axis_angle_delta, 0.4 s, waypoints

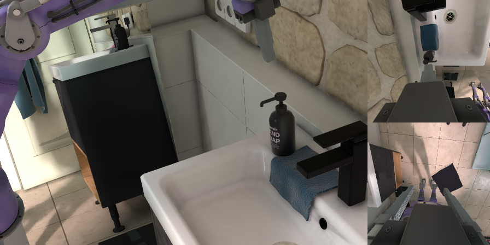R 413 20 349, 0 0 -100, 0 -100 0, 80. L 83 811 236, 1 21 -98, 0 -98 -21, 0. Camera 925 317 704, -80 28 -53, 39 91 -11

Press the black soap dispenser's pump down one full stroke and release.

left position: -3.2 4.7 -6.8; rotation: 0.99 0.15 -0.01 2.1; gripper: 0.1
